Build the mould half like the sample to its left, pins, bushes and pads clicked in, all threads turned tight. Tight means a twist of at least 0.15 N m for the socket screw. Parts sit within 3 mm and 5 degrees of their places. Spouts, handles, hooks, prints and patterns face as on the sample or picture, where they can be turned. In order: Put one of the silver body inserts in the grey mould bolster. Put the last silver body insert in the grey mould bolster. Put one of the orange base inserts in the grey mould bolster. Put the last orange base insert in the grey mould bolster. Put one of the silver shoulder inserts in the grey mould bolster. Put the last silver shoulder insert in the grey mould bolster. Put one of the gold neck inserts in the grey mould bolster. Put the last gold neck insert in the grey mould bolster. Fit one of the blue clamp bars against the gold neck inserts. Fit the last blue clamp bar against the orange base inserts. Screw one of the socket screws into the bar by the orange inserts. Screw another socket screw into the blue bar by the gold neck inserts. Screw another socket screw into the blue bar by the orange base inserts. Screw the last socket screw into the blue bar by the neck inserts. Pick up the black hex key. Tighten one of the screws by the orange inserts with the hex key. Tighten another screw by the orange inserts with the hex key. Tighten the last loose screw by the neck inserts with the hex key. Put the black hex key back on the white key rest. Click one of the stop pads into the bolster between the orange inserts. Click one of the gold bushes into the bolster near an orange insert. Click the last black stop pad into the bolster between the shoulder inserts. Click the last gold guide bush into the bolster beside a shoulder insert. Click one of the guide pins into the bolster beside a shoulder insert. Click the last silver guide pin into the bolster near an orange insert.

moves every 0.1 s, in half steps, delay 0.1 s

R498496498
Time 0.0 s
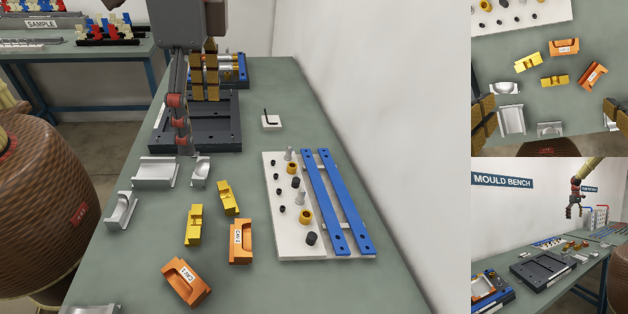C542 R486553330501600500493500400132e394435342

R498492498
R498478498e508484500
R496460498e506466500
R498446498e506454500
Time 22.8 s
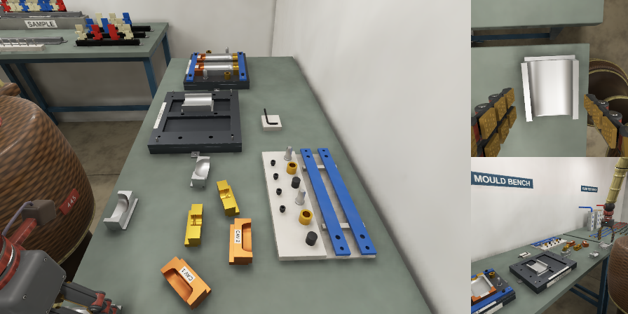C542 R442602275500600500400500495102e404441308

hold
hold
R496506500
R496516498
R494534496
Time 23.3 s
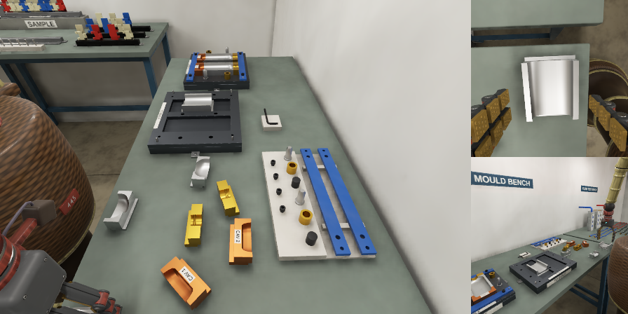C542 R442603275500600500400500495105e405442307

R496542494500500498460
R494540498500498500460
R498526500500500500460
hold
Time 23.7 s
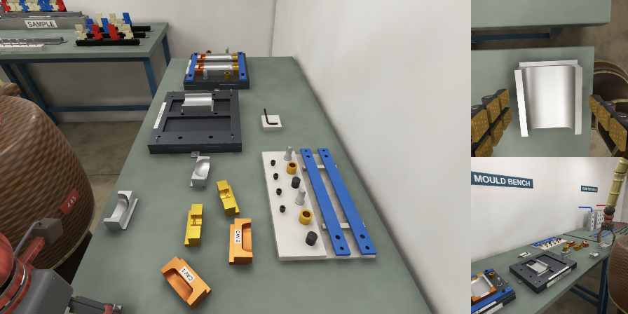C542 R442611274500600500400500494105e408447303

R498500504500500498460
R496496502500500498460
R496498502500500500460
R498498500500500500490
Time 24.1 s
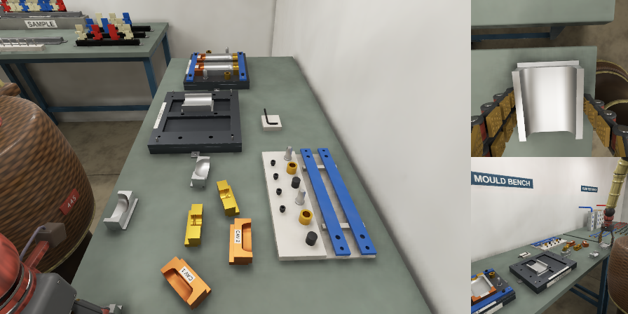C542 R442612274500600500400500495084e408448302

R500498502500500500490
R500498502498500500490
hold
R498498502
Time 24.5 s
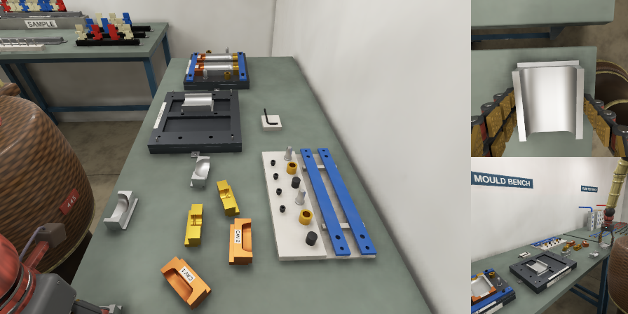C542 R442612274500600500400500495084e409448302

R498498502500500500500
hold
hold
R498484502
R498468502
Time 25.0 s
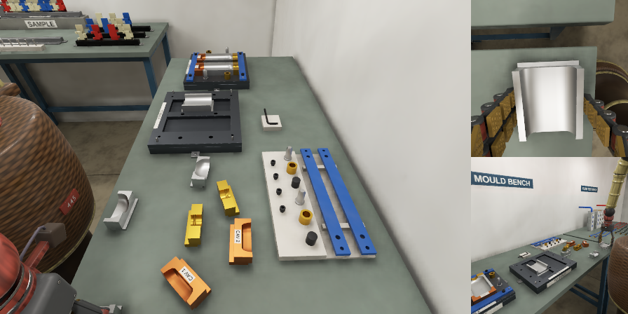C542 R442612274500600500400500495084e408448303

R498438502
R498416508500498500500
R502418526500492500500
R506438550500484500500
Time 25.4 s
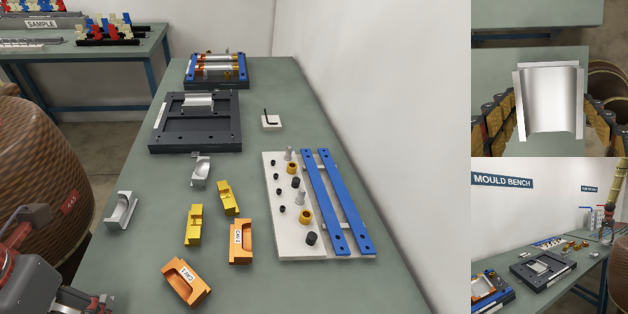C542 R442599276500600500400500492084e401439310

R514464584500474500500
R518482612500466500500
R521494632500460500500
R521496638502456500500
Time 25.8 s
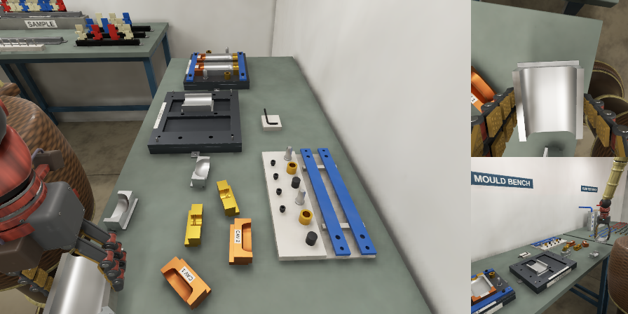C542 R445595293500600499403500474084e400435319

R521494642502456500500
R521494642504456500500
R521494642504456500500
R523496640504454498500
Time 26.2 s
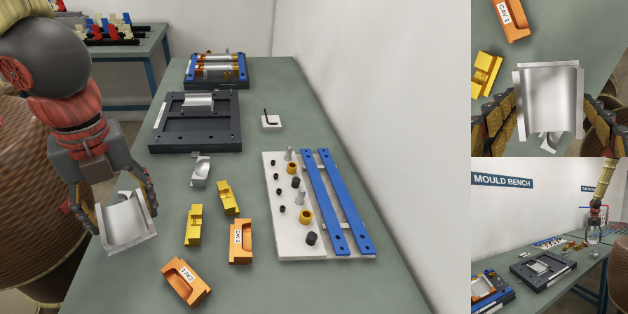C542 R451594325500600499418499442084e403433337

R523496640502456498500
R523496640504456500500
R523496640504456500500
R523496640504456500500
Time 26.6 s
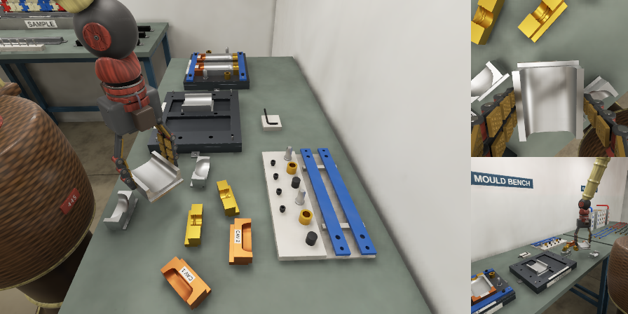C542 R456595354500600499440499420084e405434350

R523494640504456500500
R523494640504454500500
R525494640504454498500
R523496640502456500500
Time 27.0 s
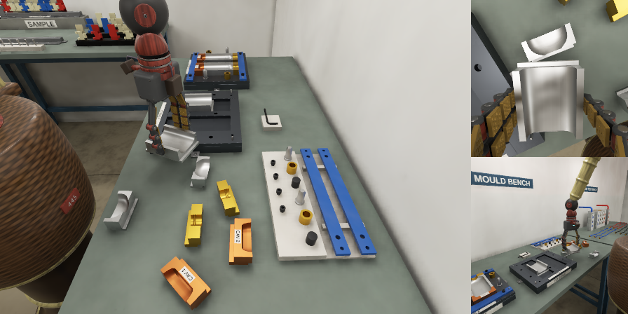C542 R461594383500600499469499405084e408436364

R523494638502458500500
R523496632504458500500
R518508610504464498500
R512520584504472498500
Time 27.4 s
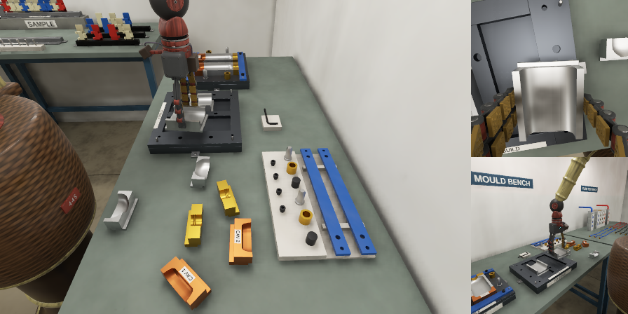C542 R465595409500600499497499400084e412441378

R508524550502484500500
R506518524502492500500
R502510504
hold
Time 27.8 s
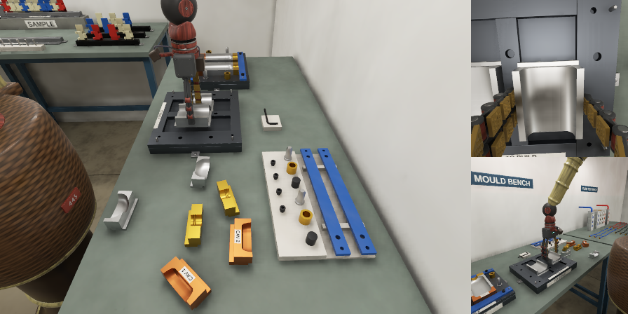C542 R467600417500600500505500400084e414445383

hold
R498494500
hold
hold
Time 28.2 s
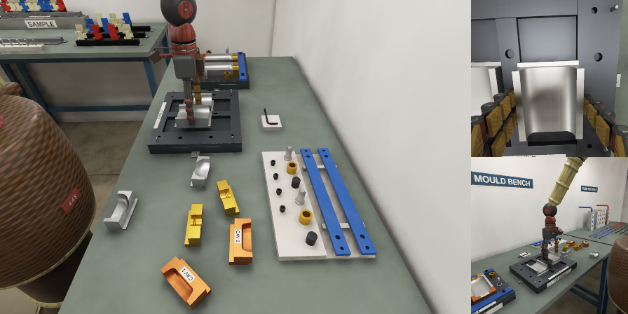C542 R466600417500600500505500400084e415446383

R498494498
hold
R496492496
R496492494
hold
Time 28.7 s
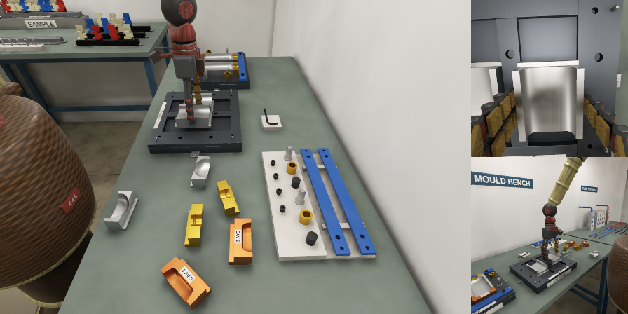C542 R466600416500600500505500400084e415445383

hold
hold
R498496498
R498498498
R500508498
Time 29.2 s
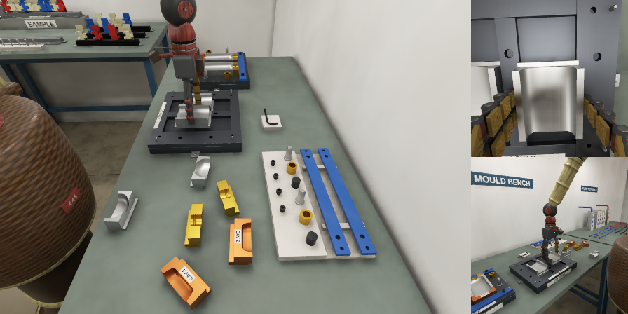C542 R466601416500600500505500400084e415445383

R500516498
R498520498
R498514500
R498508500
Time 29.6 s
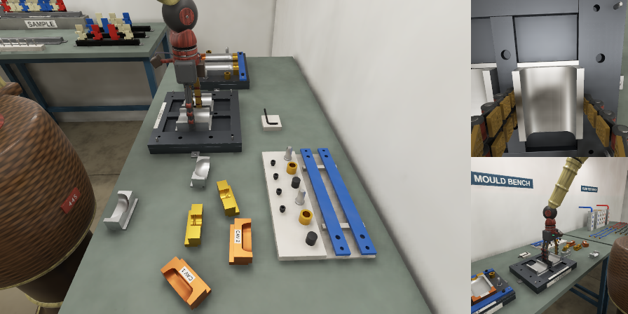C542 R467604416500600500505500400084e417448384

R498502498
hold
hold
hold
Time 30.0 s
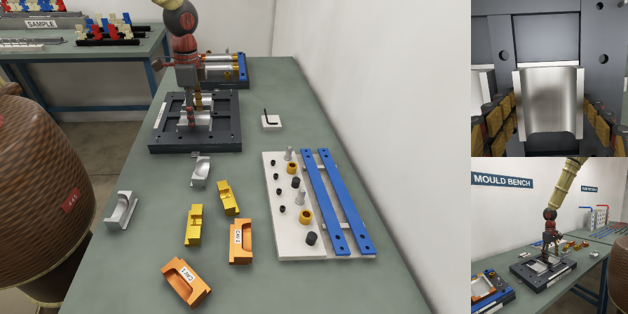C542 R467606416500600500504500400084e418449385

R498498498500500500510
R498498498500500500508
hold
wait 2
R498498498
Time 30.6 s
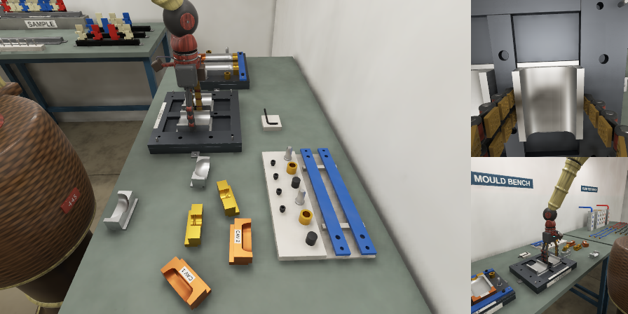C542 R467606416500600500504500400090e418449385

hold
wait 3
R498484498
R498470498500500500506
R500454494
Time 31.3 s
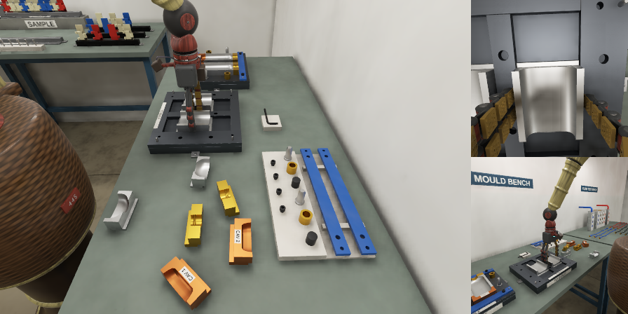C542 R467606416500600500504500400092e418449385

R502450484
R510460464
R520478438
R534492410
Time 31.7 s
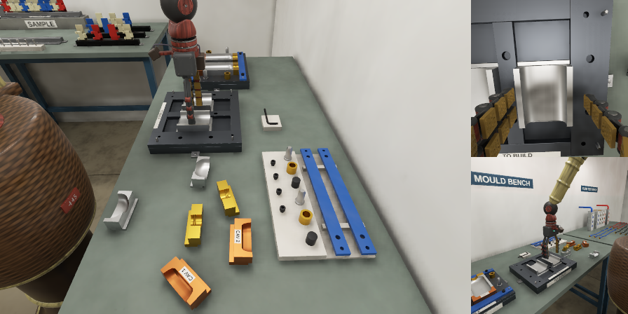C542 R468597411500600500505500400097e414443378

R542496388
R544498374
R543496370
R545496370
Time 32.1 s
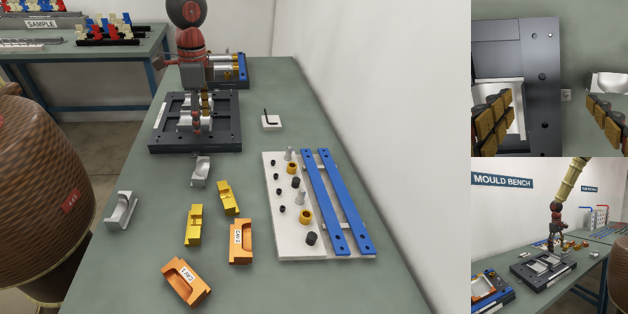C542 R477597389500600501504501400098e419442366

R545496370498498498500
R547498370
R547498370
R547498370
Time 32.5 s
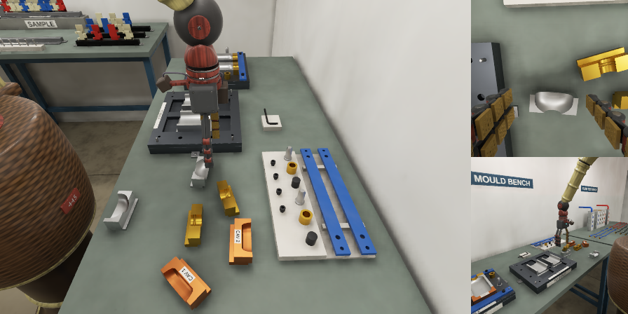C542 R487597362500600501505501400098e424444352

R547496370
R545496370
R545498372
R540506388
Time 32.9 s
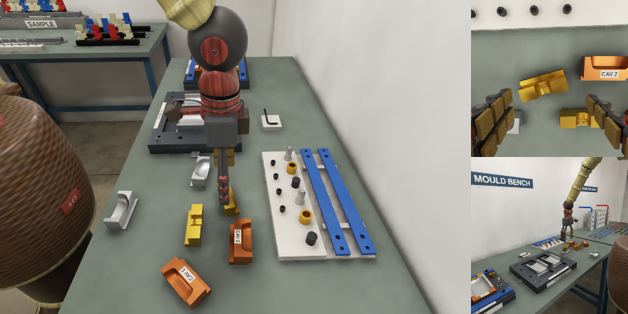C542 R496597336500600501505501400098e429447339

R534514408
R522520438
R512518464
R504510486
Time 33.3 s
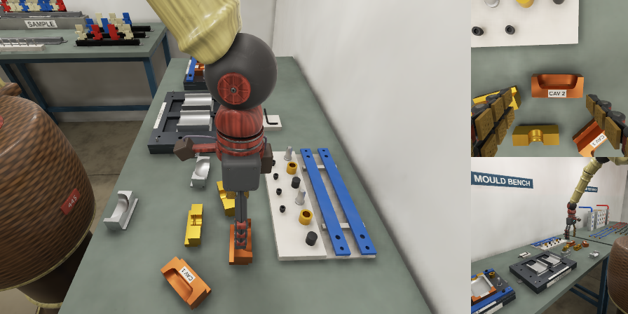C542 R503600319500600500505500400098e434453332

hold
R498496502500500500500
hold
hold
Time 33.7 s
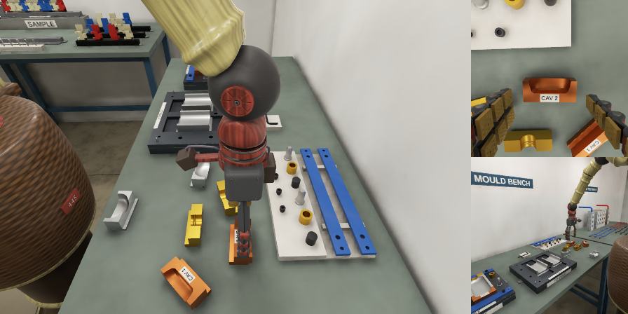C542 R503601318500600500505500400098e434453331

hold
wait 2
R498498502
hold
hold
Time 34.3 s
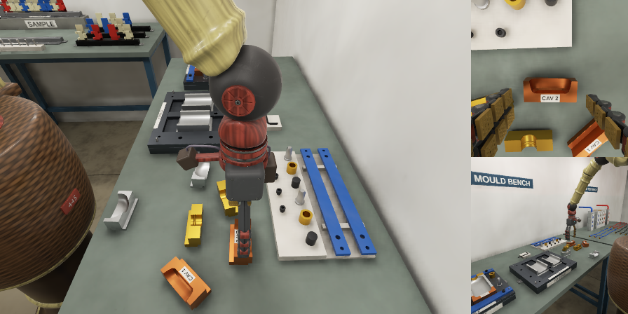C542 R503601318500600500505500400098e434453331

hold
R496502498500500498507
R496510498500502498500
R496524498500506500500
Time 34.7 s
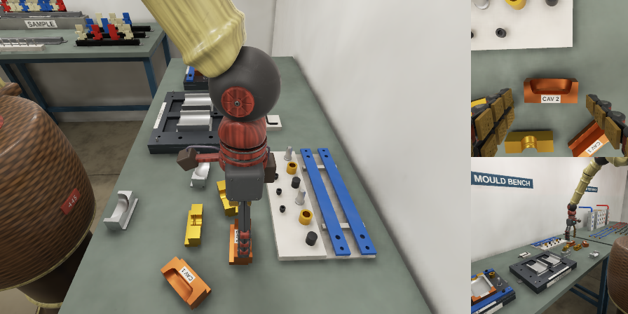C542 R503602318501600500505500400098e434454331

R498536496500508500460
R498542496500506500460
R498536498500504500460
R496524500500502500460
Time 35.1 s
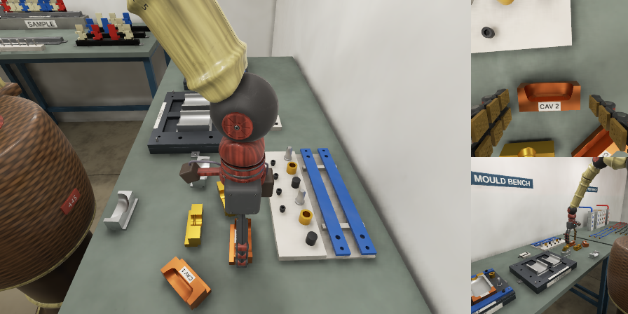C542 R503611318500600500500500400103e438459330

R496510500500500498460
R498502500500500498460
R498498500500500500460
R498498500500500500490
